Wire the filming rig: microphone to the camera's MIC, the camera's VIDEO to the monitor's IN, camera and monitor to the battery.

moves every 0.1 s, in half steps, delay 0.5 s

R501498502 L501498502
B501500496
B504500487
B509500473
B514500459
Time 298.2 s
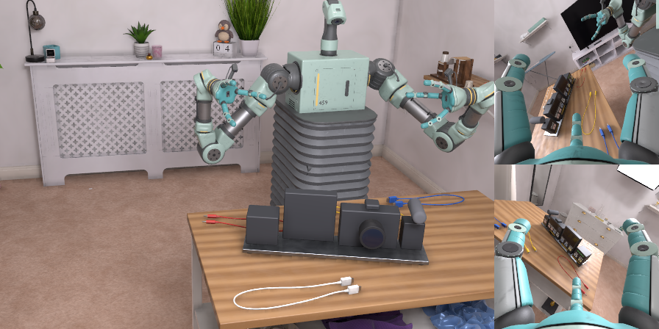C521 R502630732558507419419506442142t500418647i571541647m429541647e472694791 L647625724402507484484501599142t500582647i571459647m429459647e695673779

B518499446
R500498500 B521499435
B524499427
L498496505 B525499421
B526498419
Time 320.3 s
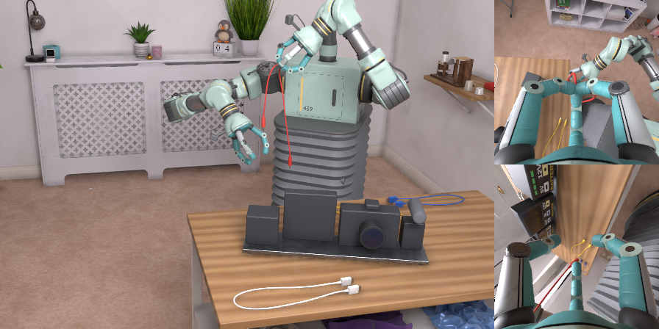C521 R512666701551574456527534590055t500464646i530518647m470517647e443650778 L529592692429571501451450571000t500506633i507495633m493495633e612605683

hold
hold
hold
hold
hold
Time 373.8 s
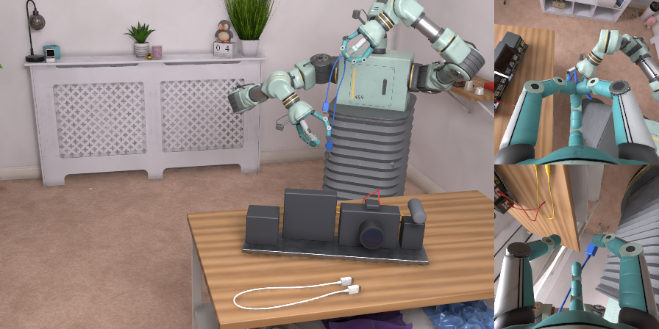C521 R569666744560574471531512594056t500464647i531518646m469518647e501651817 L584593737429571500451450571000t500507633i507496633m493495634e682593729

hold
B501500499
B507501492
B518501480
B530502466
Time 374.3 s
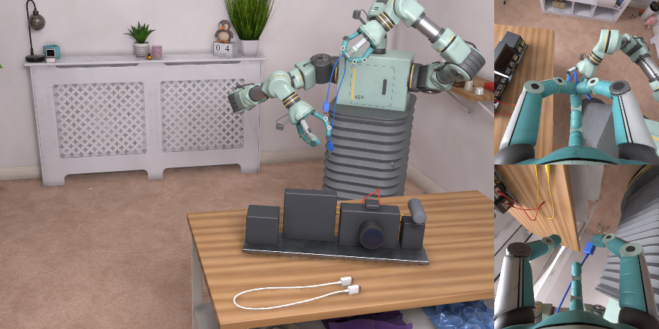C521 R569666744560574471531512594056t500464647i531518646m469518647e501651817 L585593737429571500451450571000t500507633i507496633m493495634e682593729

L496502491502500499500 B540502454
B548503446
B553502441
B554502439
B552502440
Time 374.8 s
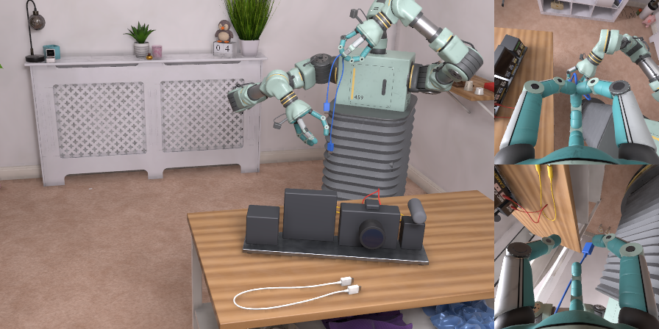C521 R563665743558574468536512593056t500464647i531518646m469518647e499651817 L579592734429570503454450574000t500507633i507496633m493495634e674594721

B547503445
B540502454
B531502464
L507496505 B520501477
hold
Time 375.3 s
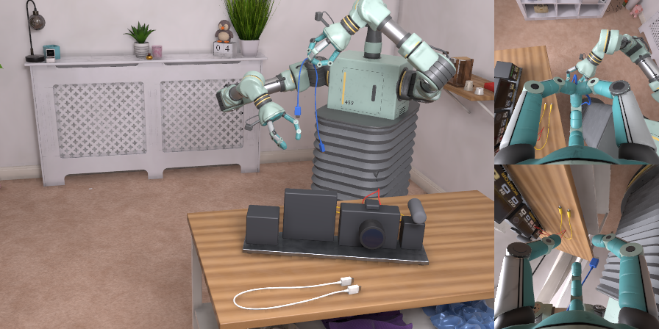C521 R535666735551574457553511584056t500464647i531518646m469518647e487651822 L548593723432571518470450581000t500507633i507496633m493495634e640593692

hold
hold
hold
hold
hold
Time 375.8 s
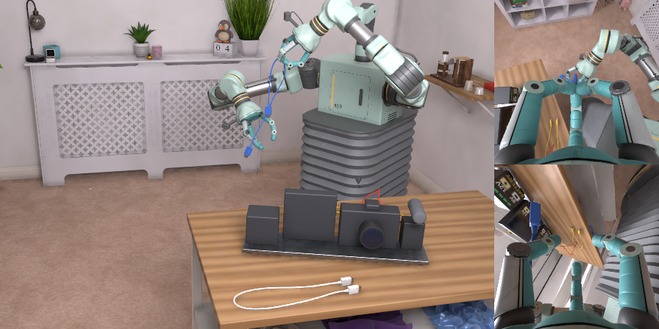C521 R519666733546574452562511577055t500464647i531518646m469518647e481651825 L531593720434571526479450584000t500507633i507496633m493495634e619593679

hold
hold
hold
hold
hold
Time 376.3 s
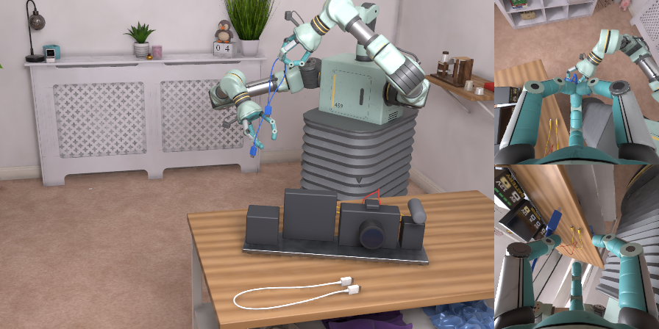C521 R520666734546574452562512577055t500464647i531518646m469518647e482651825 L532593721434571525479450584000t500507633i507496633m493495634e620593680

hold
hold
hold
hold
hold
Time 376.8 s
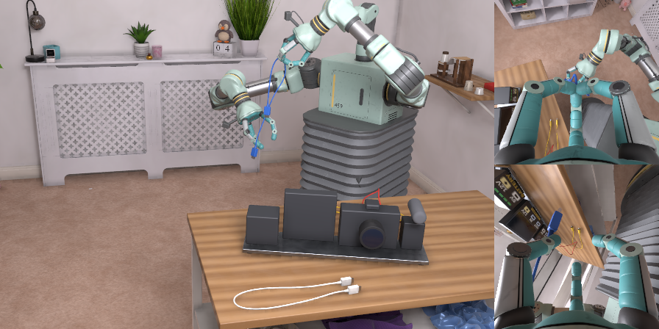C521 R520666734546574452562512577055t500464647i531518646m469518647e482651825 L532593721434571525479450584000t500507633i507496633m493495634e620593680

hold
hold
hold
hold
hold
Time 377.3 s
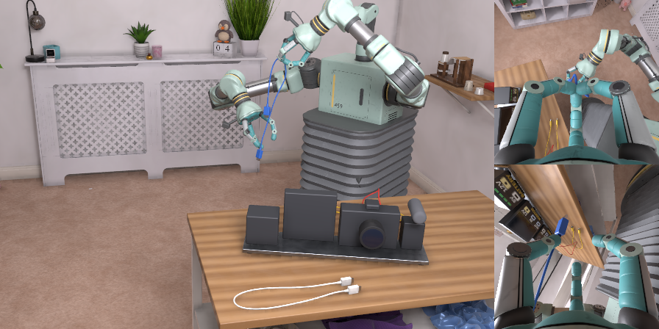C521 R520666734546574452562512577055t500464647i531518646m469518647e482651825 L532593721434571525479450584000t500507633i507496633m493495634e620593680

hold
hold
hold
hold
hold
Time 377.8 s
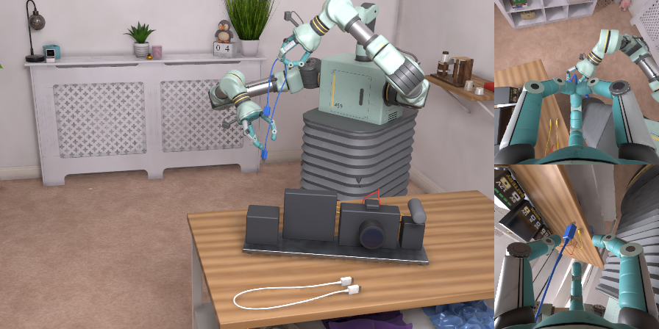C521 R520666734546574452562512577055t500464647i531518646m469518647e482651825 L532593721434571525479450584000t500507633i507496633m493495634e620593680

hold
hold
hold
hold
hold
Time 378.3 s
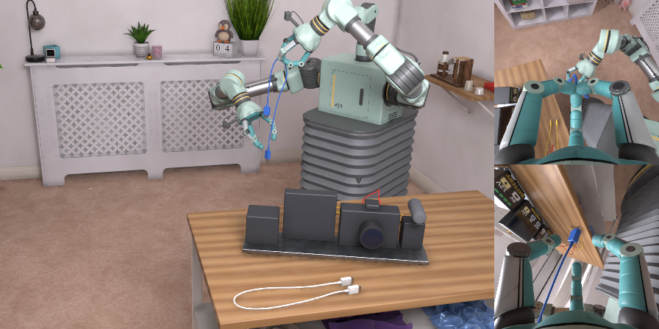C521 R520666734546574452562512577055t500464647i531518646m469518647e482651825 L532593721434571525479450584000t500507633i507496633m493495634e620593680

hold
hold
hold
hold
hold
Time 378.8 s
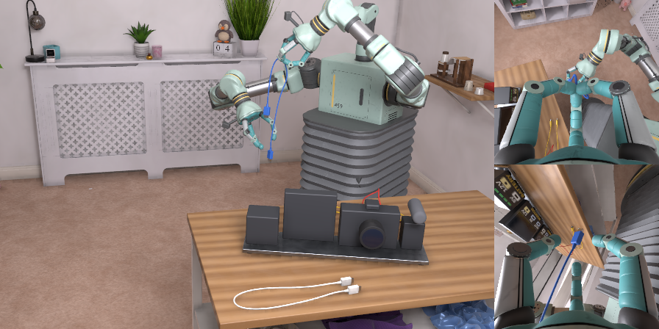C521 R520666734546574452562512577055t500464647i531518646m469518647e482651825 L532593721434571525479450584000t500507633i507496633m493495634e620593680

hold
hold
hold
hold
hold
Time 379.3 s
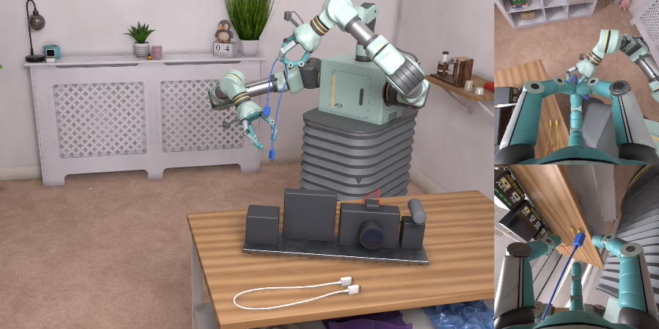C521 R520666734546574452562512577055t500464647i531518646m469518647e482651825 L532593721434571525479450584000t500507633i507496633m493495634e620593680

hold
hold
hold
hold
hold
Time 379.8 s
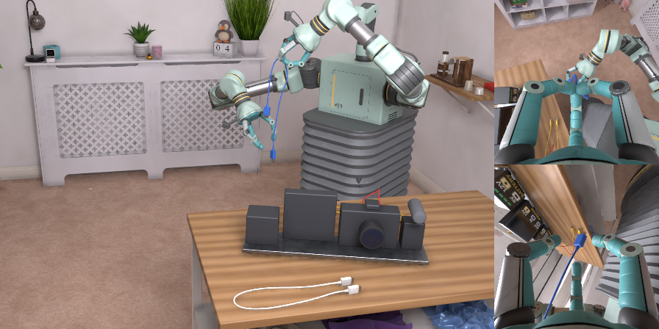C521 R520666734546574452562512577055t500464647i531518646m469518647e482651825 L532593721434571525479450584000t500507633i507496633m493495634e620593680

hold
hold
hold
R513502505508510503500t500503500i498498500m503498500
R523510506519520506500t500505500i496497500m504498500
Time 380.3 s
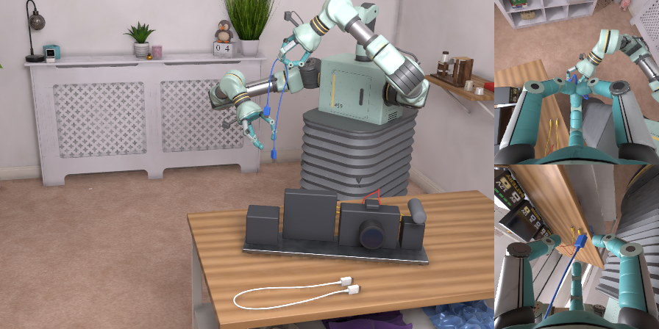C521 R520666734546574452562512577055t500464647i531518646m469518647e482651825 L532593721434571525479450584000t500507633i507496633m493495634e620593680

R538518508531534509500t500505500m504498500
R545524505538542513500t500503499i497498499m504498499
R544528494537540511500t500509497i489494496m511493496
R538528481530534512500t500503499i497498499m503498499
R527524473521524507500t500507498i491495497m508495497
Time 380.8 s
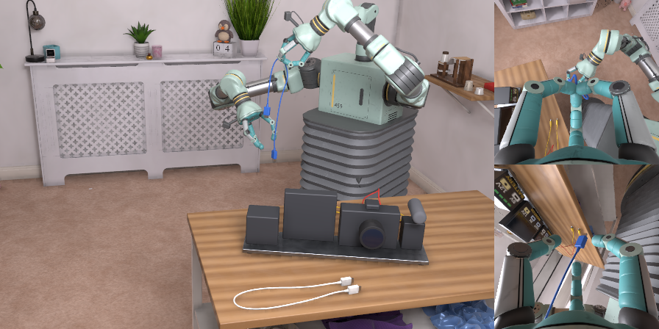C521 R521667734544576453565510576051t500467647i529517646m471517647e481650825 L532593721434571525479450584000t500507633i507496633m493495634e620593680

R520518472514516506500t500495502i505503502m495503502
Rt500495502
R506502490
hold
hold
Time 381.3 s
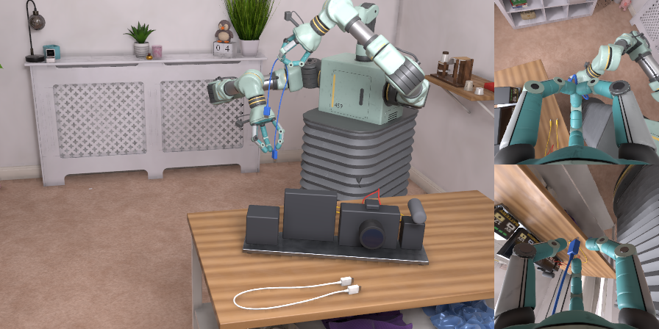C521 R527673733528588462581500559033t500475645i521512644m479512644e481643814 L532593721434571525479450584000t500507633i507496633m493495634e620593680

R503498501
hold
Rt500494500i495497501m505497501
hold
Ri495497501m505497501
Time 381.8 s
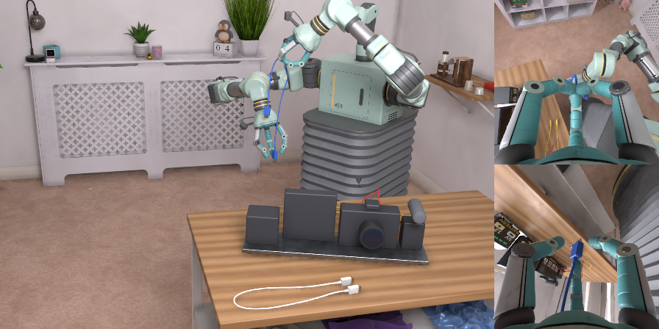C521 R528674730525590464583499556044t500470647i526515646m474515646e482642810 L532593721434571525479450584000t500507633i507496633m493495634e620593680

Ri495497501m505497501
Ri495497501m505497501
Ri495497501m505497501
Ri494497500m506497500
Ri493496499m507496499
Ri492496498m508496498
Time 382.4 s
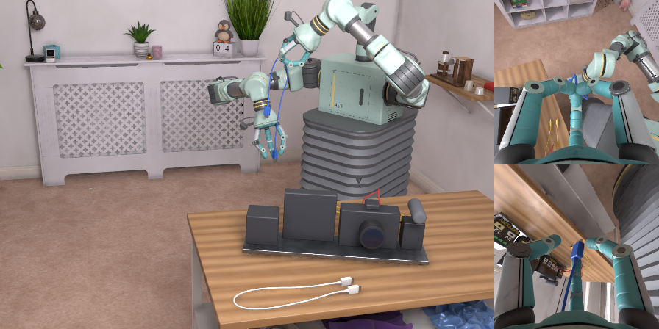C521 R529674730525590464583499556040t500464647i521512648m479512648e482642810 L532593721434571525479450584000t500507633i507496633m493495634e620593680

Ri492495497m508495497
Ri494496498m506496498
hold
hold
hold
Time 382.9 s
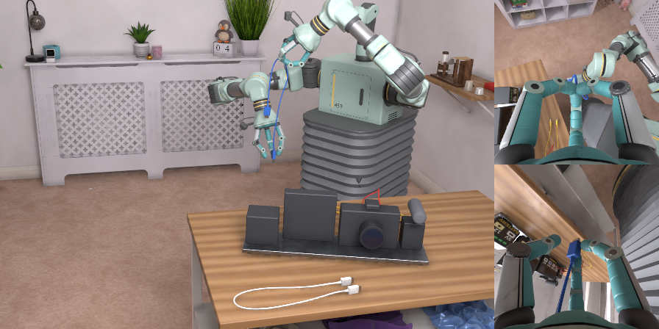C521 R529674730525590464583499556026t500464646i512507648m488507648e482642810 L532593721434571525479450584000t500507633i507496633m493495634e620593680

Rm502500499
R505496502502500495500t500505500i496499500m504499500
R510496502503500487500
R513496503504500485500t500505500
R511496504503500487500t500505500
Rt500505500i497499499m503499499
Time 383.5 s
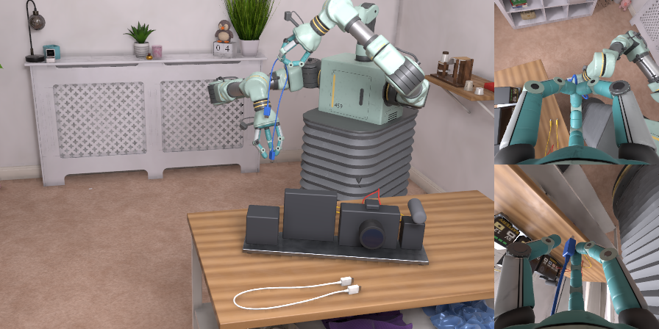C521 R529674730525590464583499556018t500464646i507503646m493503646e482642810 L532593721434571525479450584000t500507633i507496633m493495634e620593680

Rt500505500
R503498501t500505500
Rt500505500
Rt500505500
Rt500507497i488494493m512494493
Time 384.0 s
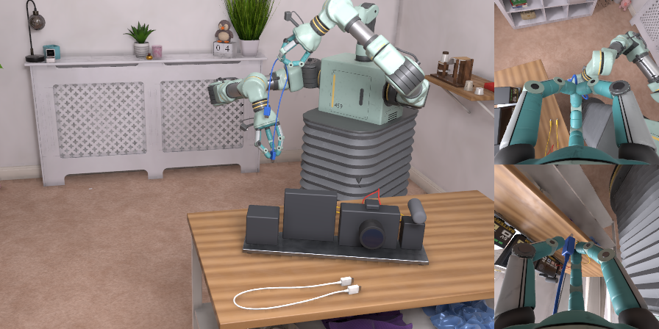C521 R530674731532589466583492556012t500472647i507503648m493503648e482643810 L532593721434571525479450584000t500507633i507496633m493495634e620593680

Rt500521489i472485477m528485477
Rt500532479i461478457m540478457
Rt500534477i459478452m541478452
Ri459478452m541478452
hold
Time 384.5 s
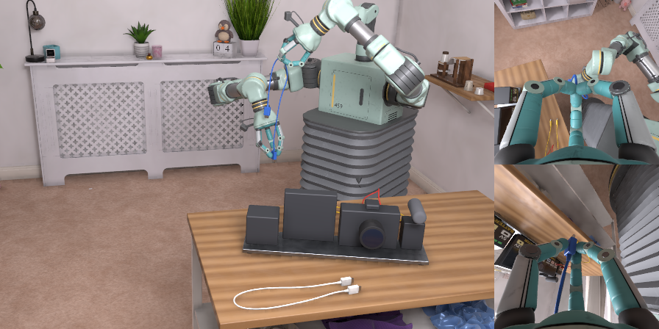C521 R530674731532588466583492556008t500478647i506503648m494503648e482643810 L532593721434571525479450584000t500507633i507496633m493495634e620593680

hold
R511498490493504495500 L515502486498502496500
R522500478483508488500 L529508468496502493500
R539504461470512479500 L549518440492504488500
R552506447459516471500 L563524420490504485500
R566510431449520465500 L579532398488506479500
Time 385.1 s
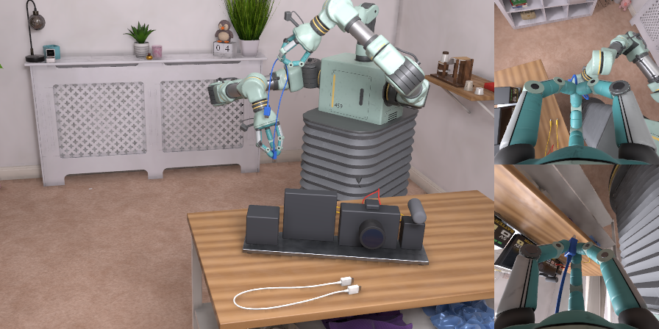C521 R530674731532588466582492556003t500480645i505502646m496502646e482643810 L532593721434571525479450584000t500507633i507496633m493495634e620593680

R575510421442522459500e562656507 L590538384486506476500
R581512415438520464500 L596542379485508474500
R582516413438516473500 L594544380483508475500
R584520412440508492500 L588546385486508476500
R584524412444502512500 L581548393486508476500
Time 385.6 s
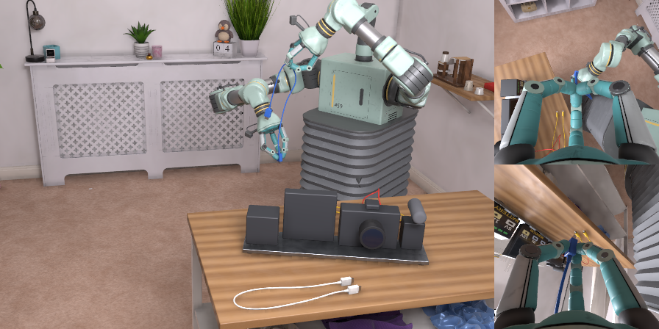C521 R537675723540575448585491551003t500480645i505502646m496502646e485655812 L540597710440576523477456587000t500507633i507496633m493495634e628593677

R583530410446494536500e608596442 L574552401487508478500
R583534410451490555500e600570432 L566554407488506479500
R583536410453486568500e592550428 L562554414490506480500
R585538411457484575500 L559554417490506480500
R584538412456484578500 L559554417490506480500
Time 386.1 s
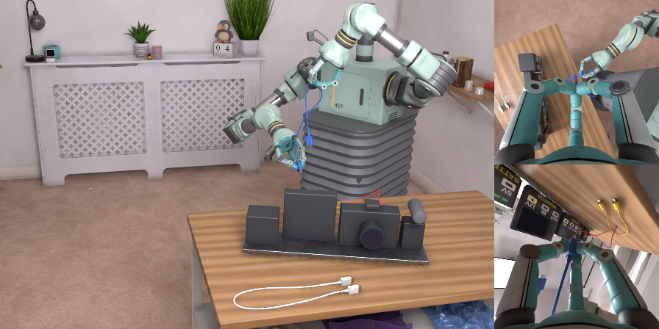C521 R553678704543542421588497547003t500480645i505502646m496502646e502684808 L558606686454587518476468592000t500507633i507496633m493495634e643593674

R584538412457484579500 L558554418488506481500
R582538413457484579500 L558554418488506481500
R582536413458484577500 L554554420488506481500
R577536417459484574500e564494435 L545556424490506480500
R571534422461486570500 L531558431490506480500
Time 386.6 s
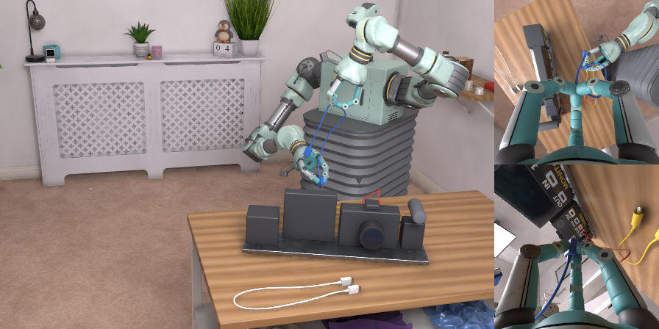C521 R569685686536533413574547548003t500480645i505502646m496502646e519695795 L570617668467594513476478595000t500507633i507496633m493495634e651594673

R558532433468488561500 L500564446490508480500
R546528444471490550500 L469568464490508480500
R530522456478492537500 L429574484490508480500
R515518468485494528500 L401580498490506480500
R506514477489496519500 L393584504490506480500
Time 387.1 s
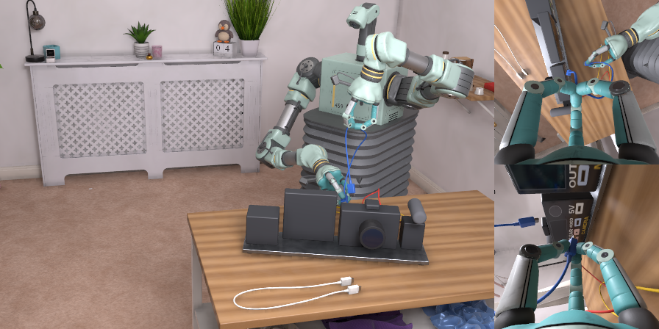C521 R584693668531524408534588534003t500480645i505502646m496502646e532695782 L581629652480598508478487597000t500507633i507496633m493495634e653595673

R500514482494496514500 L399586503492506484500
R500514482495498512500 L425586493494504487500
R501514484495498512500 L453586481
R499512485494498510500 L483580470496502496500
R498510487494498510500 L503572465
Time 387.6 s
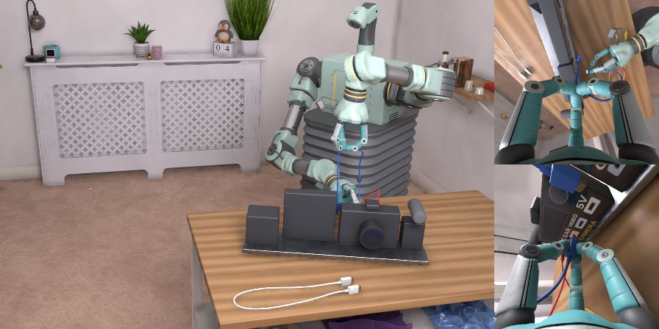C521 R590698659530519407507597522003t500480645i505502646m496502646e538693775 L569644647494600503482496598000t500507633i507496633m493495634e636598673

R497508490 L514558469
R499504494496498506500 L514544475
L511526486
R500498500
hold
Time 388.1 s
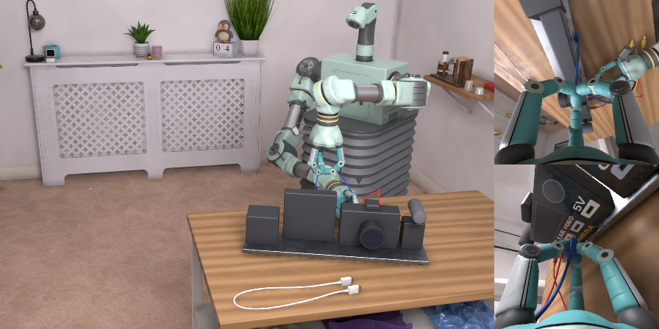C521 R590701655530518406500598518003t500480645i505502646m496502646e540692773 L560661642500600500484500599000t500507633i507496633m493495634e623607674

hold
hold
hold
hold
R497496504 L498496505
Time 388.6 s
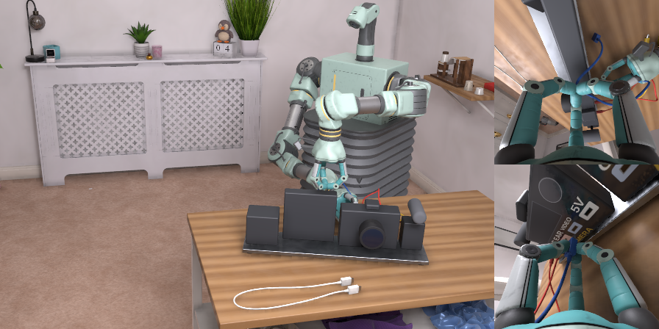C521 R590702654531517406497599517003t500480645i505502646m496502646e540691773 L561667639500600500484500599000t500507633i507496633m493495634e624610673

hold
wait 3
R496498493497500499500 L500498504
R494500483494500501500 L500500504
R493500477492500502500 L500502504
R494500479492500502500
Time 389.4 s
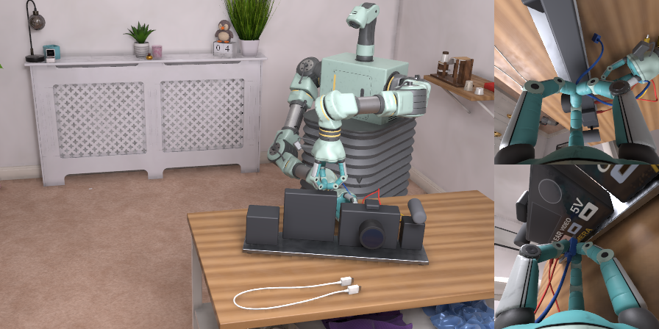C521 R590702654531517406497599517003t500480645i505502646m496502646e540691773 L561667639500600500484500599000t500507633i507496633m493495634e623610673

R496500484494500501500 L500502504
R499498489 L500502504
R503496492 L500502504
R504496496 L500502504
R508496498 L502502504
R508496498 L501504502
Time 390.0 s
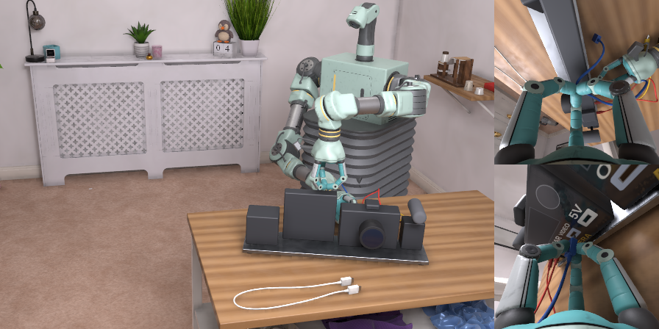C521 R589702651531514406496599513003t500480645i505502646m496502646e543691771 L561667639500600500484500599000t500507633i507496633m493495634e623611673

R510496497 L501504502
Le491516500
R504496498 L500502504
R497496499 L500502504
R496496497 L500502504
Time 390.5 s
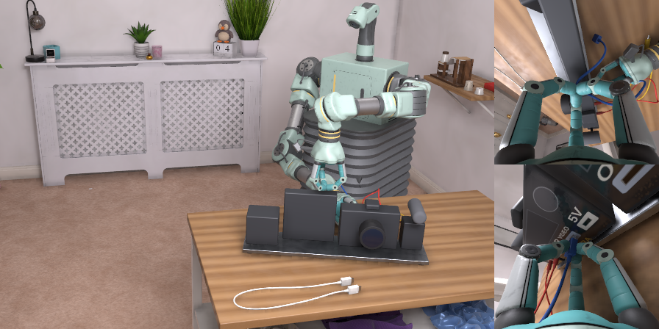C521 R589702649531513406496599512003t500481645i505502646m496502646e545691770 L561668639500600500484500599000t500507633i507496633m493495634e623611673

R494496496 L499502503
hold
hold
hold
hold
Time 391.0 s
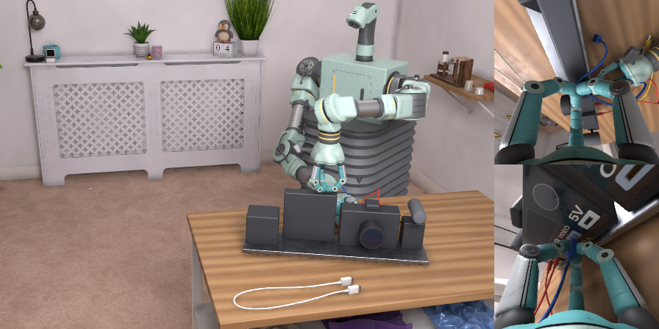C521 R589702649530512406496599512003t500481645i505502646m496502646e545691770 L561669639500600500484500599000t500507633i507496633m493495634e623613673

hold
R498496496 L502508504
R497496495 L502518504
R498494492 L502528504
R496494488503500501500 L501532502
R497494481506500499500 L501534502
R496492473511500499500 L501536502502500499500i478513479
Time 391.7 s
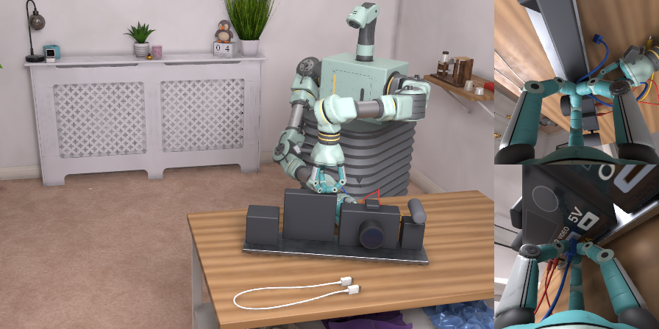C521 R589702649531512406496599512003t500481644i505502646m496502646e545690770 L561670639500600500484500599000t500507633i507496633m493495634e623614673

R496492469513500498500i460477453
R495492467511500499500
Rt500531480
R497494477504502500500 Lm521514480
hold
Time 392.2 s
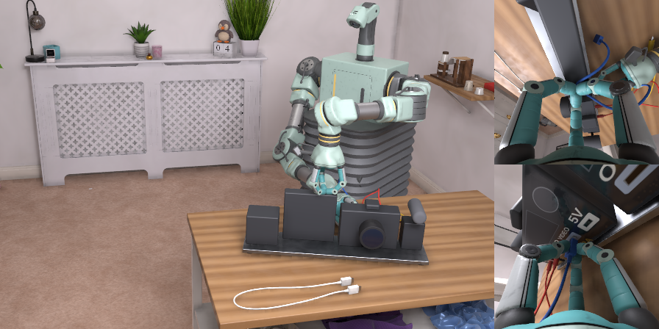C521 R589702648531514406496599513003t500481644i504502646m495502646e544688768 L561671639499600499484501599000t500507632i507495633m493495633e623615672

hold
hold
hold
R497496486 L501526502
R497496495 L501518502
